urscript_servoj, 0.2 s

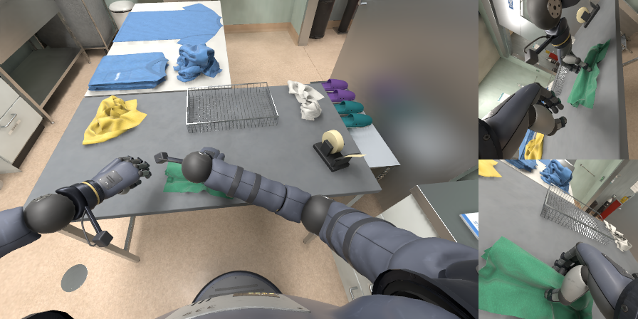R joints 36 2 -64 93 -4 -96 80, 504 66 858, 5 9 -99, 96 -28 3, 35, tips 16 6 124, 22 56 126, 4 55 125, -12 56 122, -28 90 109. L joints 14 81 -48 130 5 -19 36, 448 246 927, 52 -1 -86, -55 76 -34, 14, tips 15 -32 124, 21 -62 126, 4 -61 125, -12 -62 122, -27 -64 109. Torso joints 736. Base. Head -6 54. Camera 122 -7 1438, 58 -6 -81, -10 -99 0
servoj([0.6336, 0.0279, -1.1151, 1.6259, -0.0649, -1.6677, 1.4002]) # right
rq_move(163) # right
set_thumb([0.016, 0.006, 0.124]) # right
set_index([0.022, 0.056, 0.126]) # right
set_middle([0.004, 0.055, 0.125]) # right
set_ring([-0.012, 0.056, 0.122]) # right
set_little([-0.028, 0.090, 0.109]) # right
servoj([0.2431, 1.4069, -0.8357, 2.2647, 0.0833, -0.3309, 0.6305]) # left
rq_move(218) # left
set_thumb([0.015, -0.032, 0.124]) # left
set_index([0.021, -0.062, 0.126]) # left
set_middle([0.004, -0.061, 0.125]) # left
set_ring([-0.012, -0.062, 0.122]) # left
set_little([-0.027, -0.064, 0.109]) # left
set_torso([0.736])
set_base([0.000, 0.000, 0.0000])
set_head([-0.1016, 0.9478])

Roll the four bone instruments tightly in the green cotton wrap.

servoj([0.6274, 0.0164, -1.1103, 1.6099, -0.0796, -1.6850, 1.4249]) # right
rq_move(204) # right
set_thumb([0.016, 0.024, 0.124]) # right
set_index([0.021, 0.049, 0.124]) # right
set_middle([0.005, 0.051, 0.124]) # right
set_ring([-0.012, 0.052, 0.121]) # right
servoj([0.2460, 1.4063, -0.8374, 2.2632, 0.0872, -0.3302, 0.6273]) # left
rq_move(216) # left
set_base([0.000, 0.000, 0.0001])
set_head([-0.1046, 0.9470])
